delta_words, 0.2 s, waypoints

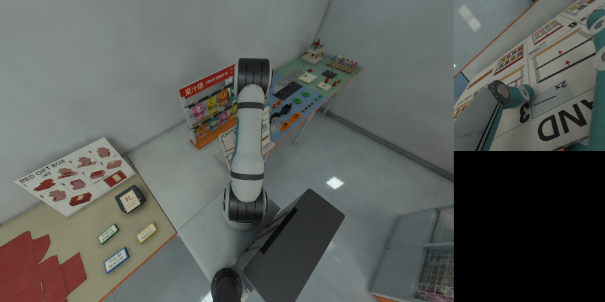R 129 713 679, 17 96 -22, -61 27 74, 0, tips 0 -6 145, 89 -29 145, 6 7 147, -5 7 147, -100 -33 140. Base. Camera 959, 0 82 57, 100 0 0

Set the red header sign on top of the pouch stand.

R left 1 down 2 away 2 ccw 3 open 12t500520485i501500500m486482484r514482484l500500500 B500500500
